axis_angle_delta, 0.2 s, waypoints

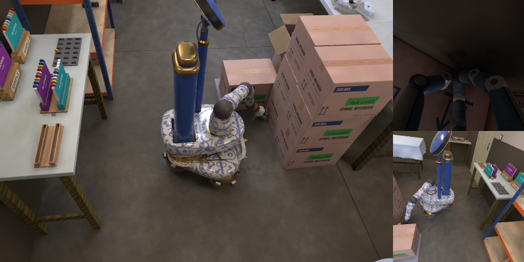R 555 376 22, 67 7 -74, -11 99 -1, 0, tips 0 -9 145, 6 5 145, -5 4 145. Base. Camera -305 -1096 1915, 12 58 -80, 99 -12 6

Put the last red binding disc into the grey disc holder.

position: -0.5 -0.1 0.6; gripper: 1.5; thumb: 0.0 1.9 -1.2; index: -2.1 -1.5 -1.7; middle: 2.0 -1.5 -1.7
base: 0.0 0.0 0.0
